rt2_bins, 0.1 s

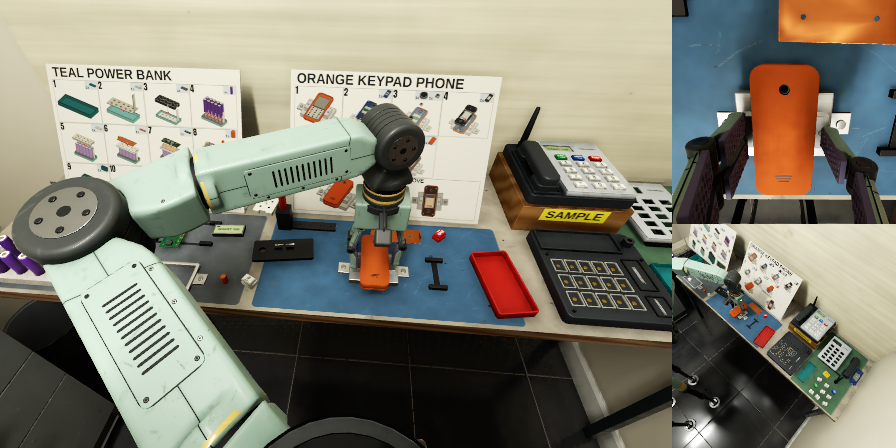R 627 -42 846, 0 0 -100, -2 -100 0, 64. Base. Head 4 45. Camera 237 5 1319, 70 5 -71, 6 -100 0

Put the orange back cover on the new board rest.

0 128 128 128 128 128 128 204 128 128 128 128 128
